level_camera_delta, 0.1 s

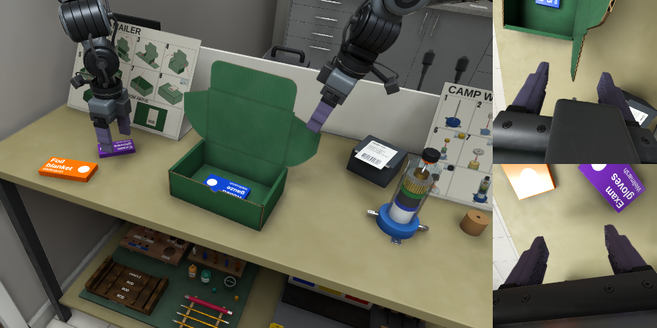R -285 504 720, 1 100 0, 23 0 97, 74. L 189 363 649, -25 96 12, 43 0 90, 66. Base. Camera 599, 5 61 79, 100 -8 0

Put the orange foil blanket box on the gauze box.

R440513489500495501500 L500500500500500500500 B500500500
